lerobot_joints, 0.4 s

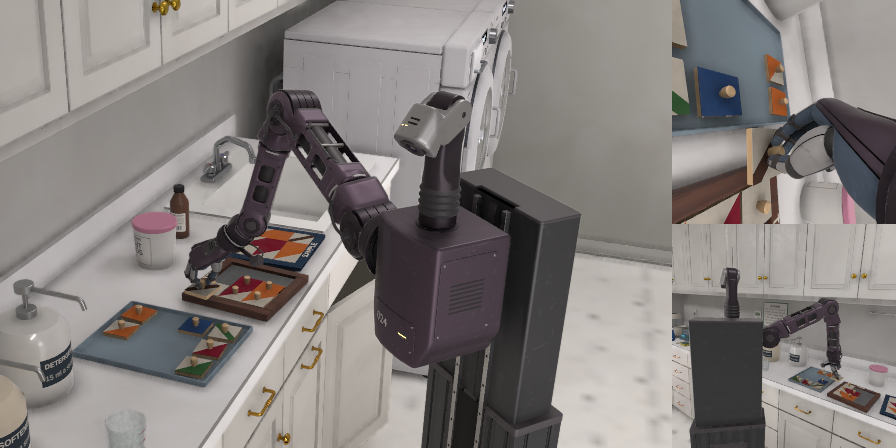R joints -4 122 -75 110 131 29 -32, 221 -597 933, -6 -41 -91, 99 -16 0, 8, tips 13 29 105, 20 50 105, 5 49 105, -8 35 51, -18 33 46. Torso joints 697. Base. Camera 879 1100 1865, -46 -79 -40, -87 49 4
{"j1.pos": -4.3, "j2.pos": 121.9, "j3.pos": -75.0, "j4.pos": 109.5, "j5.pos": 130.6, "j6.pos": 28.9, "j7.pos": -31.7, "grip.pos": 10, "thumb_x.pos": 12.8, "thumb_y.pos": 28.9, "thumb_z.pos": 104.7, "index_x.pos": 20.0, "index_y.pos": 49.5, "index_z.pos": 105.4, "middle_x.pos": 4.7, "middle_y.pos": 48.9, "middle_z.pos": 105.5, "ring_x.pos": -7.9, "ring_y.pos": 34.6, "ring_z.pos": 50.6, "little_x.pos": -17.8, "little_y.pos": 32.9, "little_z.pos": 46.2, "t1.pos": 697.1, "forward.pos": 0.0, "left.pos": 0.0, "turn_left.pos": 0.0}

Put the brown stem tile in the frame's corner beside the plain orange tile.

{"j1.pos": 6.3, "j2.pos": 121.6, "j3.pos": -100.8, "j4.pos": 105.4, "j5.pos": 105.7, "j6.pos": 39.4, "j7.pos": -13.8, "grip.pos": 0, "thumb_x.pos": 13.1, "thumb_y.pos": 36.4, "thumb_z.pos": 102.5, "index_x.pos": 19.6, "index_y.pos": 44.7, "index_z.pos": 103.8, "middle_x.pos": 4.7, "middle_y.pos": 45.3, "middle_z.pos": 104.0, "ring_x.pos": -8.9, "ring_y.pos": 35.7, "ring_z.pos": 48.3, "little_x.pos": -17.8, "little_y.pos": 34.0, "little_z.pos": 44.0, "t1.pos": 697.1, "forward.pos": 0.0, "left.pos": 0.0, "turn_left.pos": 0.0}
